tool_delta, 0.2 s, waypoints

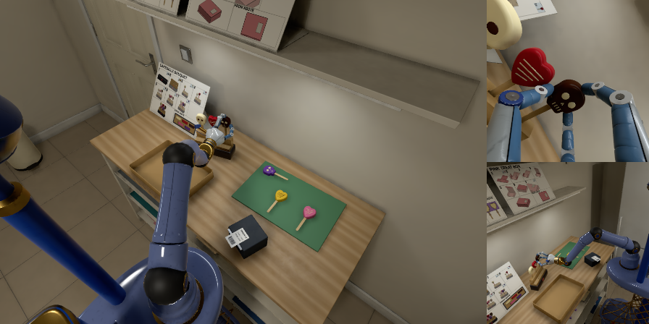R -94 819 1008, 36 -1 93, 81 -50 -32, 50, tips 0 -33 146, 29 15 146, -29 16 146. Base. Camera 1026, 0 74 68, 100 1 0

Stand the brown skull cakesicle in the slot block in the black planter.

R495498500500500500485t500509498i489494496m512492496 B500500500
